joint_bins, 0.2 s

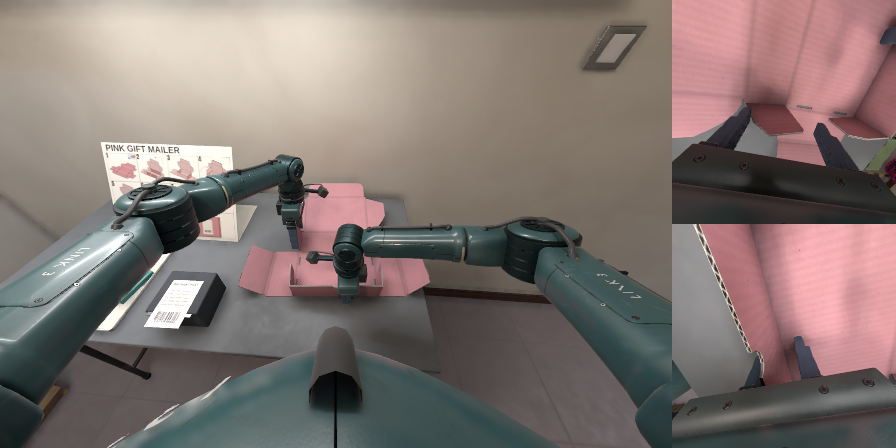R joints 69 18 -98 92 68 -76 -13, 415 -28 14, 2 0 -100, 100 0 2, 30. L joints 78 8 -94 40 92 -85 -59, 578 116 71, -15 -1 -99, -99 0 15, 88. Torso joints 383. Base. Head 0 44. Camera 109 0 565, 72 0 -69, 0 -100 0

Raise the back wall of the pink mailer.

128 128 128 128 128 128 128 69 134 142 123 159 133 128 145 198 128 128 128 128 128 128
